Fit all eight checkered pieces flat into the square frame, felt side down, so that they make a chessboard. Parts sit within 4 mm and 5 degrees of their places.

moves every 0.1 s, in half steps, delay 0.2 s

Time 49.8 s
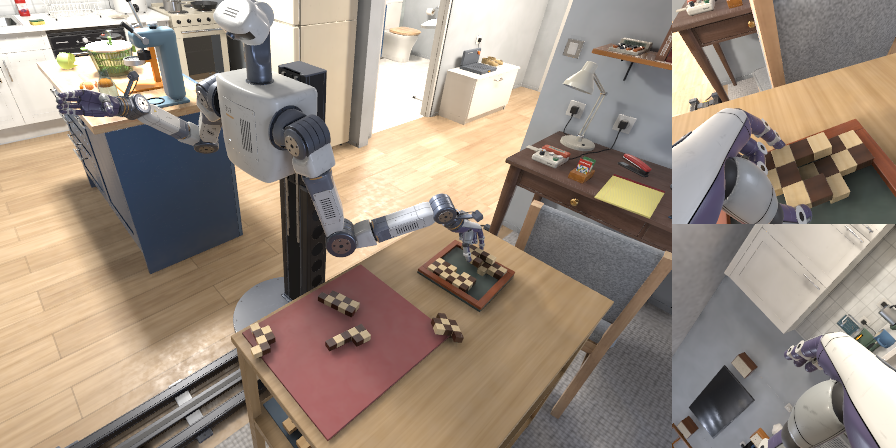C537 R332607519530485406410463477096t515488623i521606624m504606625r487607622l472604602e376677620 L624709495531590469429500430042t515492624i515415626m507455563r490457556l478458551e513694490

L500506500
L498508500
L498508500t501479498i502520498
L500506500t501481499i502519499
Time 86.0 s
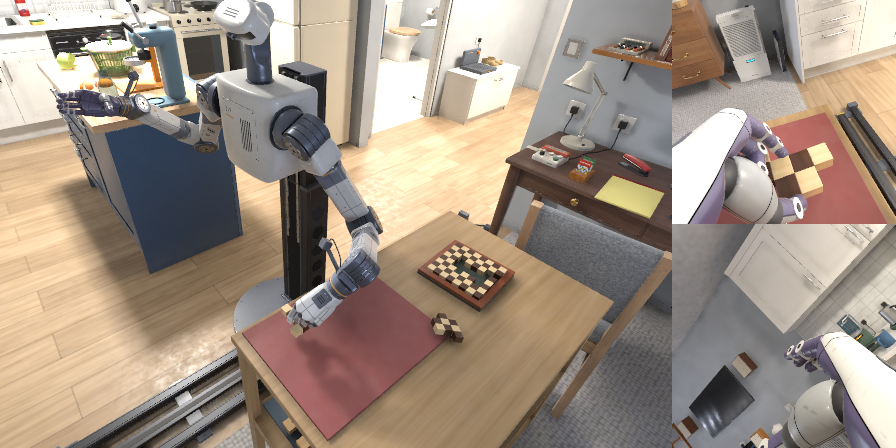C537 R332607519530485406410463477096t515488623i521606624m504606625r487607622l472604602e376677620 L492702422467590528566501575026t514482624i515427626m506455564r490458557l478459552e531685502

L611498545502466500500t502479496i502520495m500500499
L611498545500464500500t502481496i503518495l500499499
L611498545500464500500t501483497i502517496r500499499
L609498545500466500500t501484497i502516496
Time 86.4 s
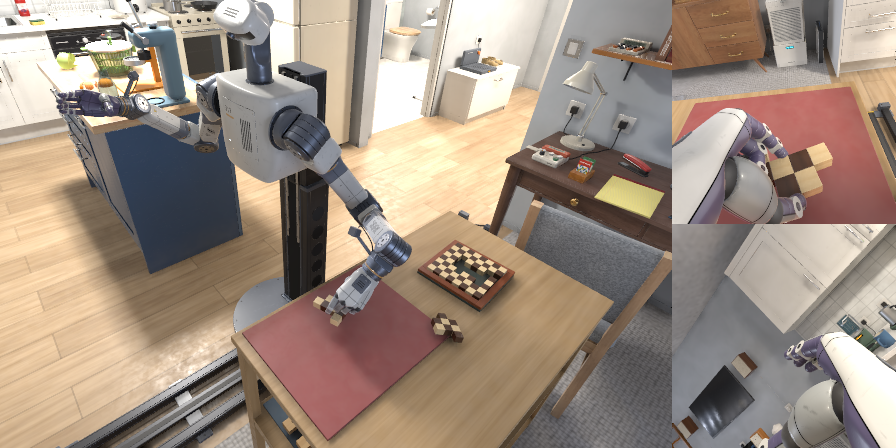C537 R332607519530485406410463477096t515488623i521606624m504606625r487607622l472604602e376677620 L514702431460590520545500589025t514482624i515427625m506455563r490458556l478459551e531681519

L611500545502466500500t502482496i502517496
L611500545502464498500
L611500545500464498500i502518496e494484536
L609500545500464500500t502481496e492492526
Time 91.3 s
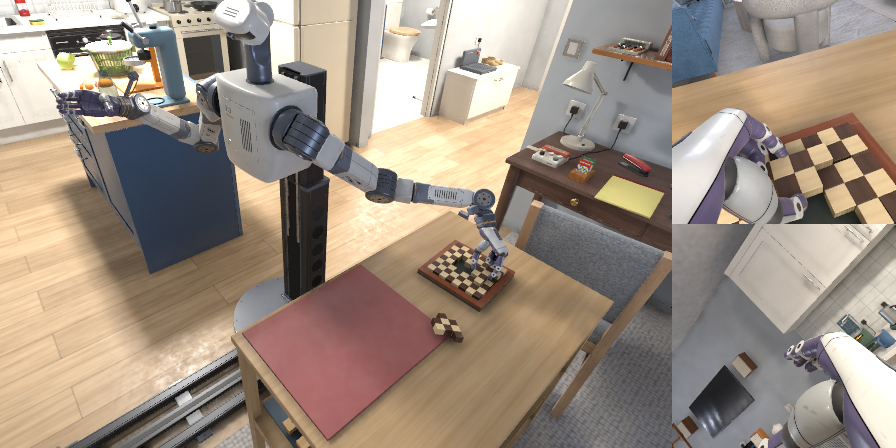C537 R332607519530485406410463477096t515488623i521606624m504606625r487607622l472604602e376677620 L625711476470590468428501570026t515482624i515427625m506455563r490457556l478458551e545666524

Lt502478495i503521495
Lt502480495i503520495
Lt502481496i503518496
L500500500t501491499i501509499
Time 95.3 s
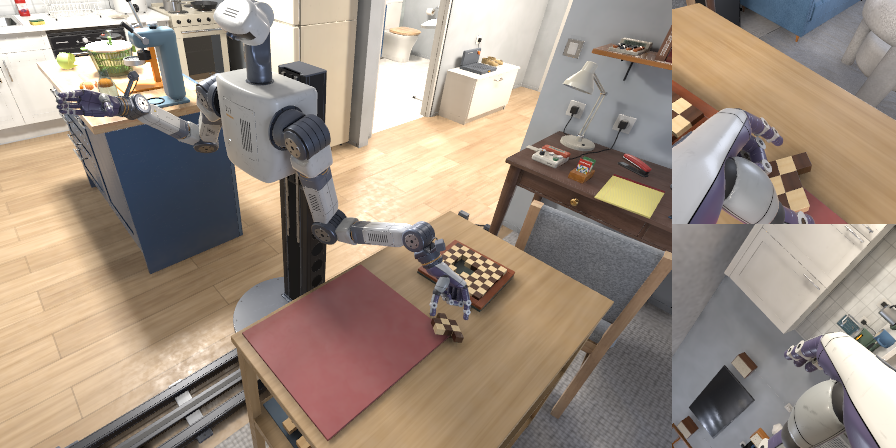C537 R332607519530485406410463477096t515488623i521606624m504606625r487607622l472604602e376677620 L587705427491572431402483495055t515501625i515406626m506457574r490460566l479461560e504695507

L500556500e460512463
L500544500e466508466
L500526500e479506477
hold
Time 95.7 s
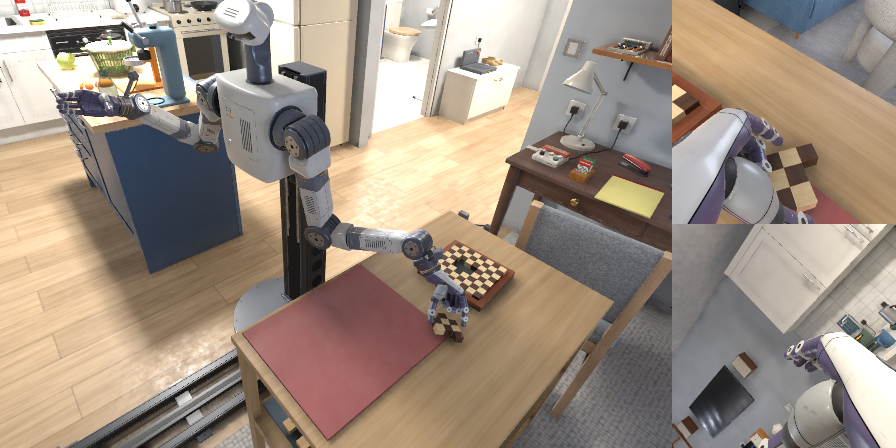C537 R332607518530485406410463477096t515488623i521606624m504606625r487607622l472604602e376677620 L587714427491572431402482495055t515501625i515406626m506457574r490460566l479461560e498697501

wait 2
L500500500
Lt500489500i500510500
Lt501490501i501510501m500500499r500500499l500500499
Lt500498500i500502500m500500501r500500501l501500500
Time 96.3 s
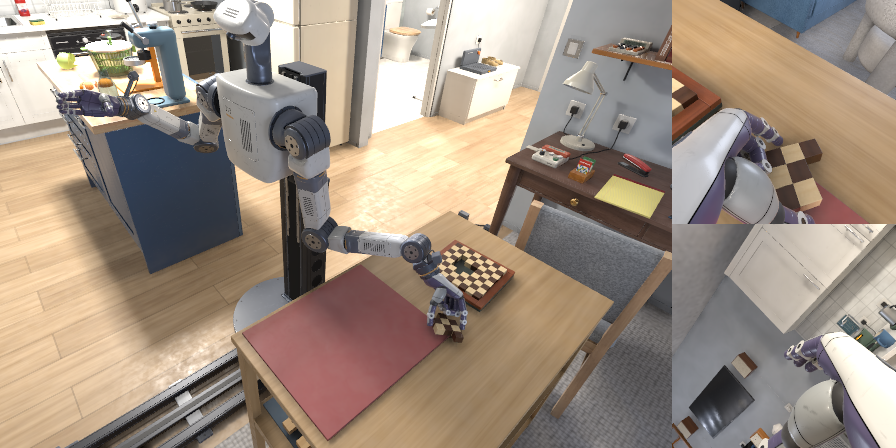C537 R332607519530485406410463477096t515488623i521606624m504606625r487607622l472604602e376677620 L587715427491572431402483495054t515500625i515406626m506457574r490460566l479461560e497698499

Lt500498500i500503500r500500501
Lt501478498i501522498m500500498r500500498l500500499
Lt503460493i504539492l500500497
Lt504454488i505545487m500500497r500500497
Lm500500497r500500497l501499497
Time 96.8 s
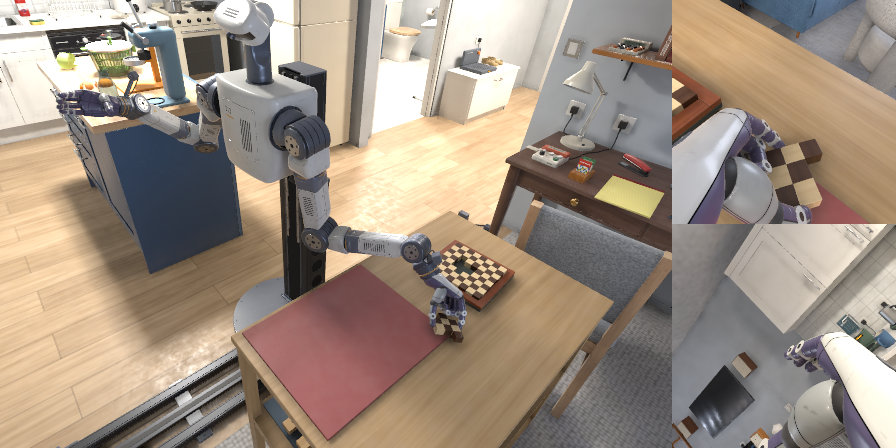C537 R332607519530485406410463477096t515488623i521606624m504606625r487607622l472604602e376677620 L587715427491572431402483495041t515492625i515415626m506457572r490460564l479461558e497698499

L500490500t504454487i505546486m500500497r500500497
L500476500t503458490i506542489m500500497r500500497l501499498
L500462500500496500500t502466493i503536492m500500497r500500497l500500498
L500456502502488500500t503476497i498527496m500500497l500500498
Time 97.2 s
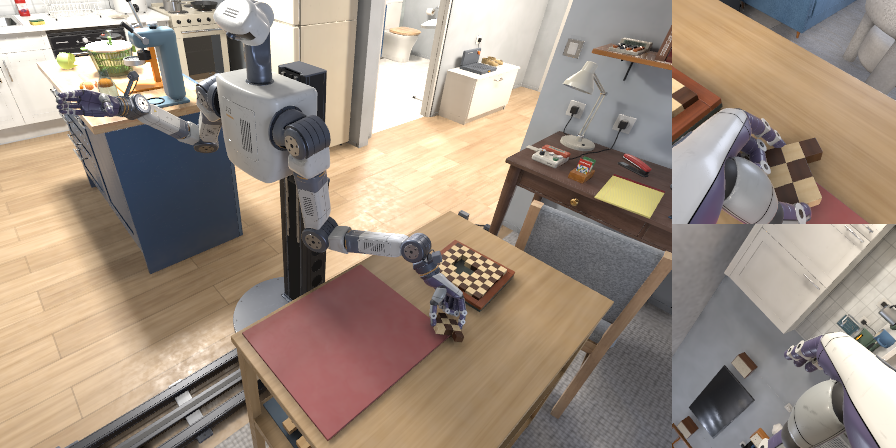C537 R332607519530485406410463477096t515488623i521606624m504606625r487607622l472604602e376677620 L587713427491572431402483495040t514490625i519414626m506457569r490460561l479460555e497697499

L500462504502478498500t503484499i498519498m500500497r500499497l500500498
L501474508502468498500t503488499i499513499m500500497l500499498
L501484514502464498500t502490500i500510500
L503488516504460498500t501484499i502515499m500499499r499499499l500499499
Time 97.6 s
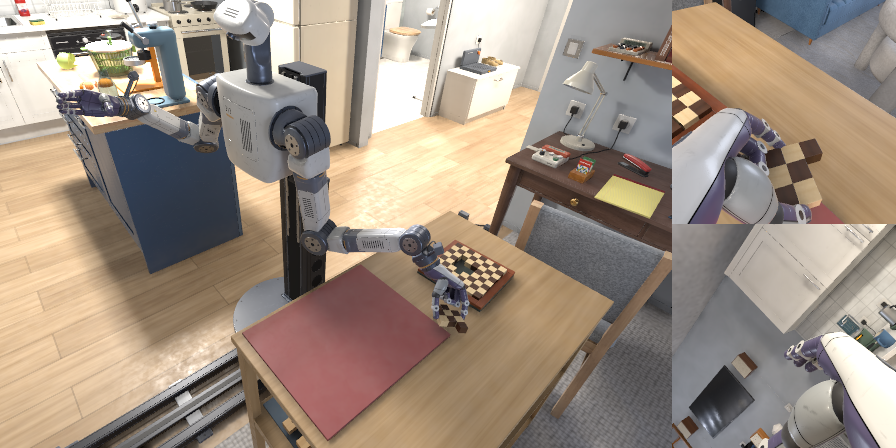C537 R332607519530485406410463477096t515488623i521606624m504606625r487607622l472604602e376677620 L587706428501573431403483481042t516493625i514415626m506457565r490459558l479460552e494698494

L505492518504460498500t501475497i503525497r499498499
L507492518504460498500t502462493i504537492m500499500
L507494520504460498500t502461492i504538491
L507494520504460498500t502463493i503536492m500499499
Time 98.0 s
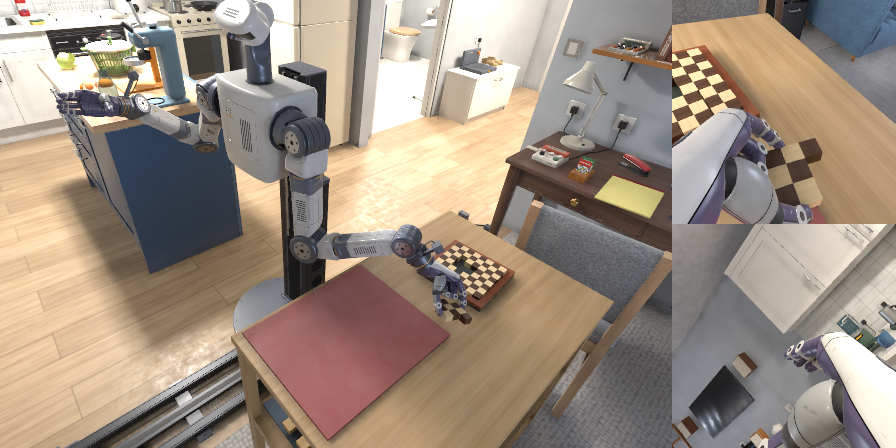C537 R332607519530485406410463477096t515488623i521606624m504606625r487607622l472604602e376677620 L589704432520574436412485455041t516492625i515415626m506456564r490458556l478459551e487698484

L507496520504460498500t502466494i503533494
L507494518504460498500t502470495i502530495r500499499
L507496518504460498500t502473496i503527496
L509496521504460500500t502476497i502524497
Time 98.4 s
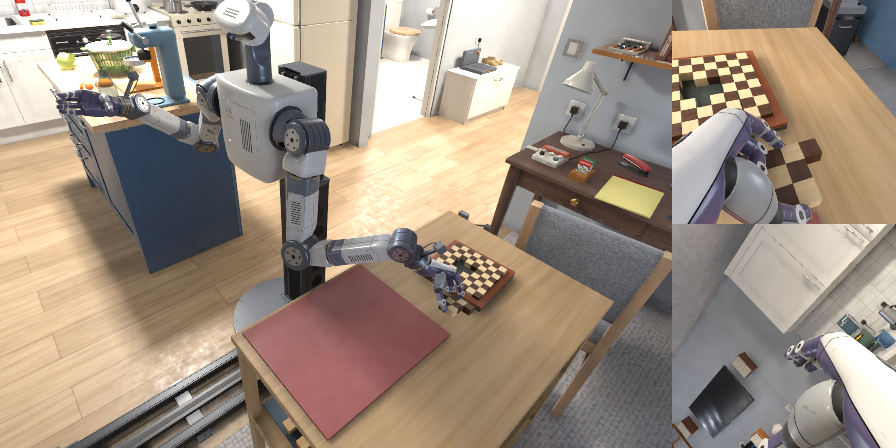C537 R332607519530485406410463477096t515488623i521606624m504606625r487607622l472604602e376677620 L591703437538575446428487432042t515492625i515415626m506455563r490457556l478459551e482696473

L511498521504460500500t501479498i501520498
L511498523504460500500t501481498i501518498e505484458
L509498523504462500500i502519498
L511496523504462500500t501480498i502520498
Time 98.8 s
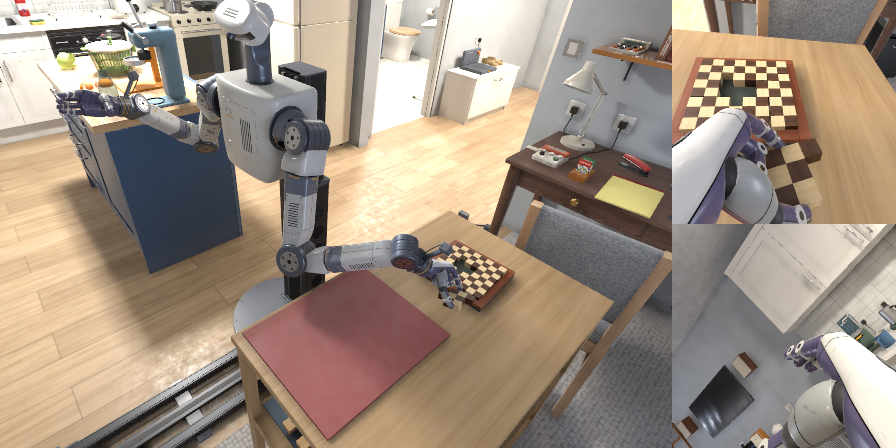C537 R332607519530485406410463477096t515488623i521606624m504606625r487607622l472604602e376677620 L593702441551576460450489414042t515492624i514415625m506455563r490457556l478459551e481693463

L513498523504460502500i502521498
L513498523504460502500
L514498525504460502500
L514498527504460502500
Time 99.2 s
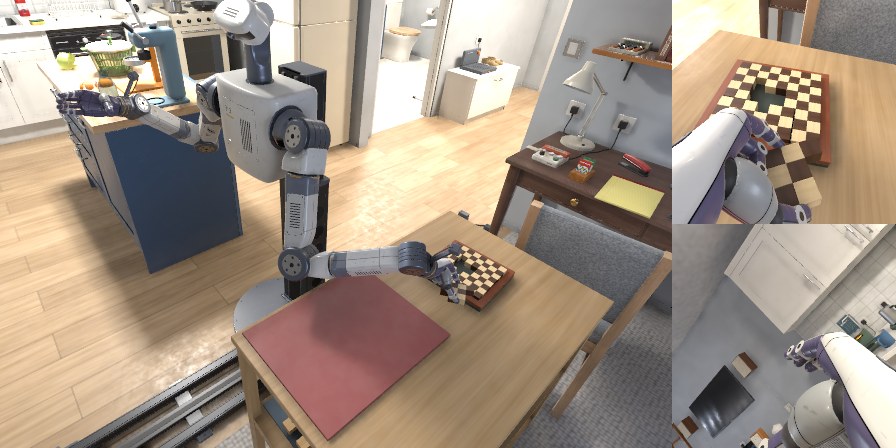C537 R332607519530485406410463477096t515488623i521606624m504606625r487607622l472604602e376677620 L596702447559578477475491404042t515492624i515415625m506455563r490457556l478459551e485689455

L514498529504460502500
L516500529504460502500
L518500531504460502500
L520500533504460502500
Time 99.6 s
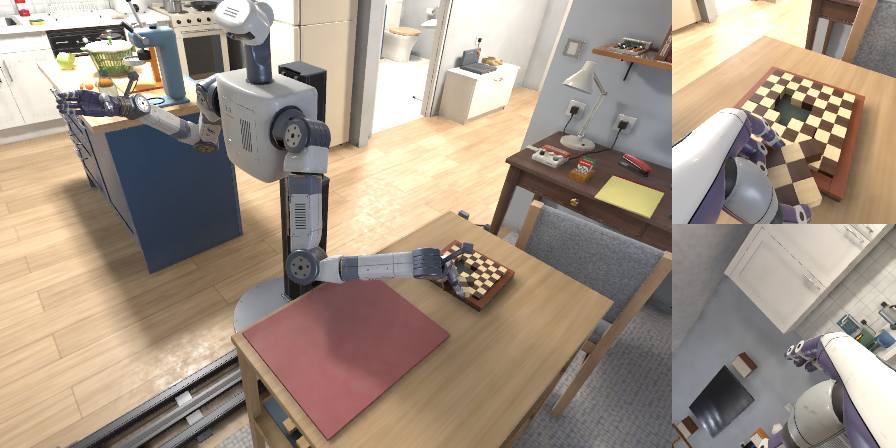C537 R332607519530485406410463477096t515488623i521606624m504606625r487607622l472604602e376677620 L599702453562579496502493400042t515492624i515415625m506455563r490457556l478459551e492685448

L520500535504462504500
L520500537502462504500
L522500539502460502500
L525502544502460502500
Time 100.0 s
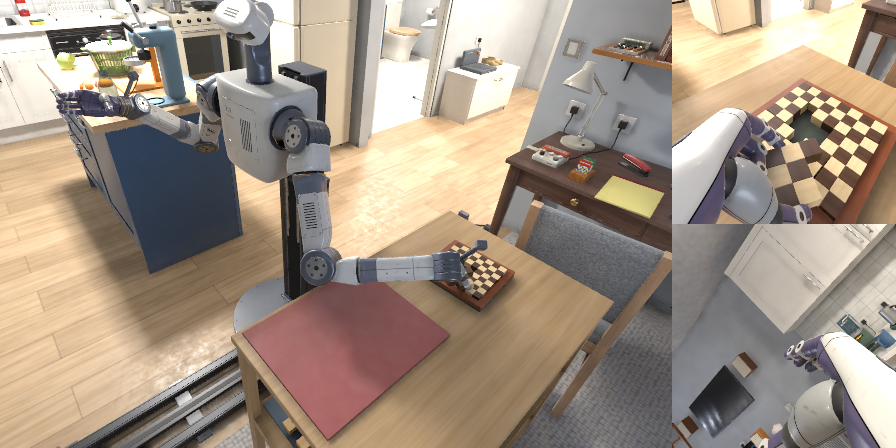C537 R332607519530485406410463477096t515488623i521606624m504606625r487607622l472604602e376677620 L602702460559580513526496404042t515492624i515415625m506455563r490457556l478459551e499682445

L527502548502460504500
L530504556502462504500
L532506558502464504500
L532510560502468504500
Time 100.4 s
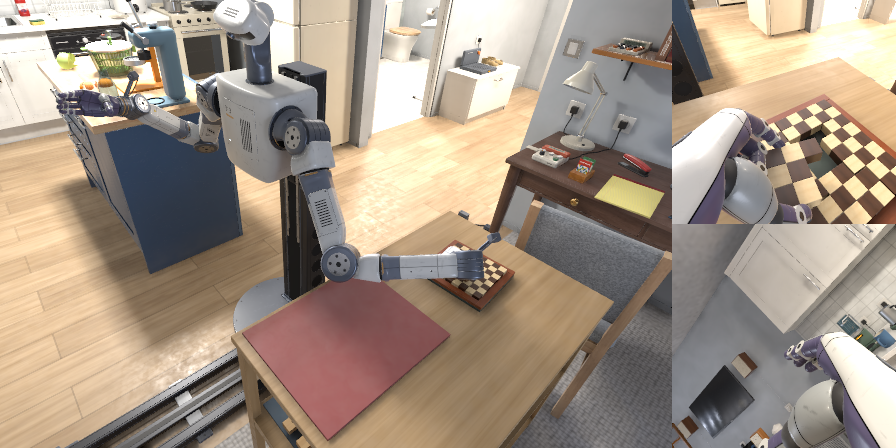C537 R332607519530485406410463477096t515488623i521606624m504606625r487607622l472604602e376677620 L607702472550581531555498416042t515492624i515415625m506455563r490457556l478459551e516676443

L527514554500476502500
L521520541500484502500
L512518525500490500500
L505510510
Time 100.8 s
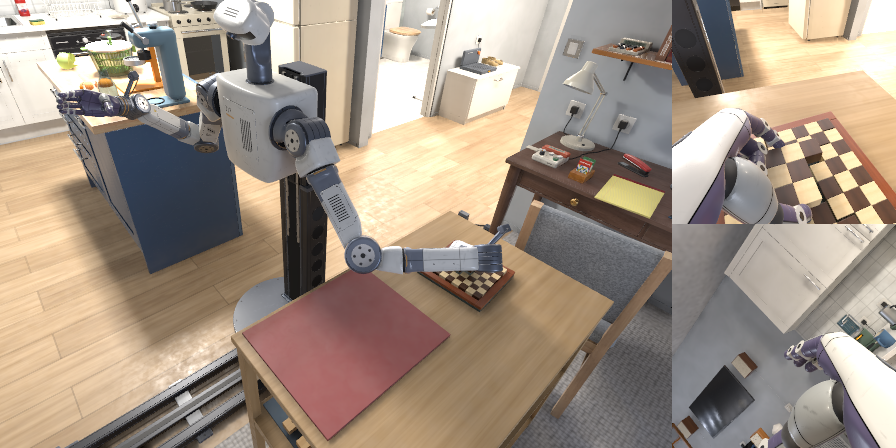C537 R332607519530485406410463477096t515488623i521606624m504606625r487607622l472604602e376677620 L613705483542581540569500428042t515492624i515415625m506455563r490457556l478459551e528672448

hold
hold
hold
L498500500494500496500
L496500502489498491500
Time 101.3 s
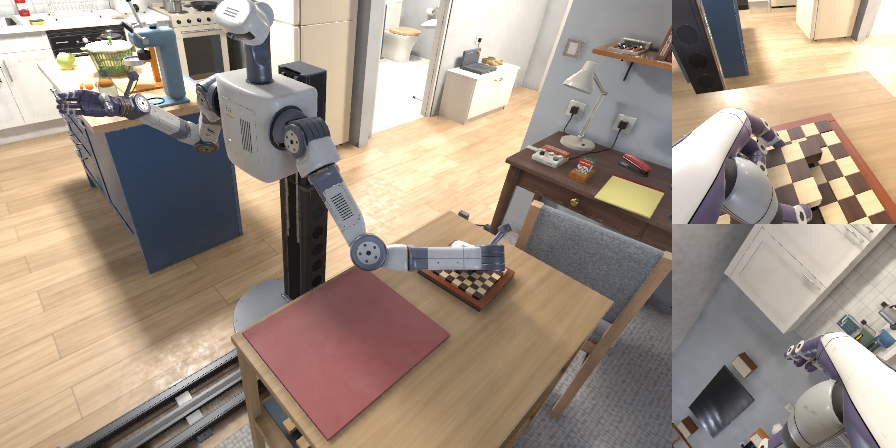C537 R332607519530485406410463477096t515488623i521606624m504606625r487607622l472604602e376677620 L613707484542581541571500429042t515492624i515415625m506455563r490457556l478459551e529672449

L496502502485498489500
L496504502487500489500
L498508502
L500508502
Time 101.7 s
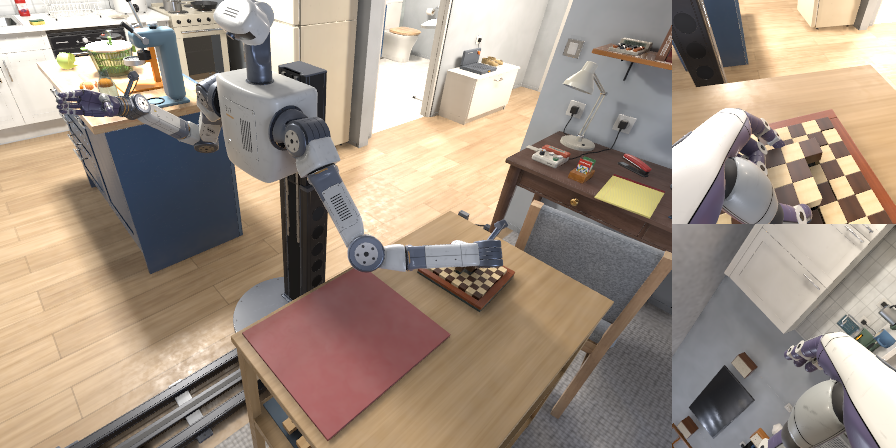C537 R332607519530485406410463477096t515488623i521606624m504606625r487607622l472604602e376677620 L613707484546582535571490430042t515492624i515415625m506455563r490457556l478459551e527672447

L500508502
L500508500
L498506500
hold
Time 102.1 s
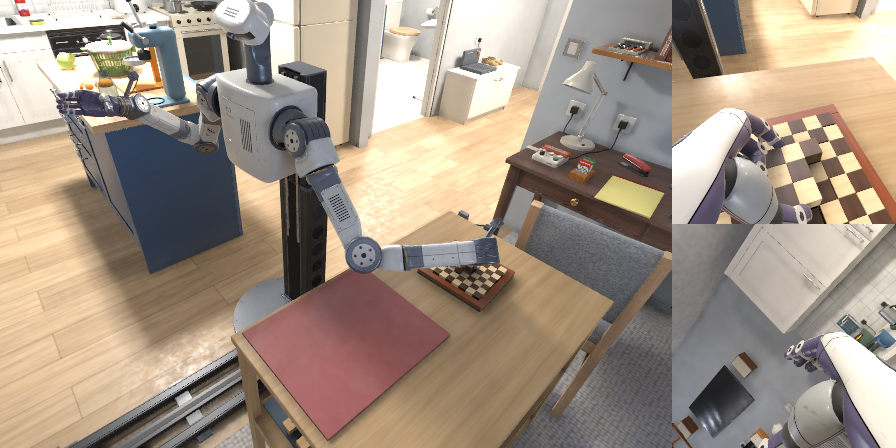C537 R332607519530485406410463477096t515488623i521606624m504606625r487607622l472604602e376677620 L613709485548581533570487430042t515492624i515415625m506455563r490457556l478459551e526673448

L500500500502500502500
L502502500506500504500
L502504498509500509500
L502504496511500511500
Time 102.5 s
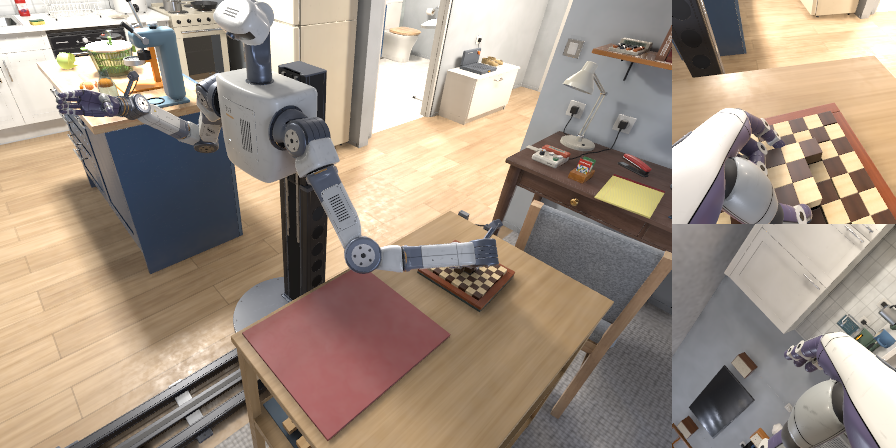C537 R332607519530485406410463477096t515488623i521606624m504606625r487607622l472604602e376677620 L613709484547581534570489430042t515492624i515415625m506455563r490457556l478459551e526673448

L504504496509500511500
L504504498507500508500
hold
hold
